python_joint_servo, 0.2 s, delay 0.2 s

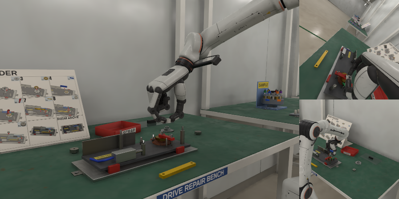R joints -35 12 104 25 64 -104, 428 416 92, 0 1 -100, -16 99 1, 4, tips 24 46 154, 26 81 157, 9 62 92, -14 58 82, -31 58 74. Torso joints 367. Camera -282 726 259, 94 -33 -12, -33 -94 0
arm.servo_j([-0.607, 0.208, 1.812, 0.440, 1.110, -1.818])
arm.gripper.move(0.004)
arm.move_thumb(0.024, 0.046, 0.154)
arm.move_index(0.026, 0.081, 0.157)
arm.move_middle(0.009, 0.062, 0.092)
arm.move_ring(-0.014, 0.058, 0.082)
arm.move_little(-0.031, 0.058, 0.074)
torso.move(0.367)

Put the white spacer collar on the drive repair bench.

arm.servo_j([-0.419, 0.102, 1.942, 0.402, 1.232, -2.019])
arm.gripper.move(0.000)
arm.move_thumb(0.025, 0.051, 0.153)
arm.move_index(0.027, 0.077, 0.155)
arm.move_middle(0.009, 0.063, 0.089)
arm.move_ring(-0.015, 0.059, 0.080)
arm.move_little(-0.031, 0.059, 0.072)
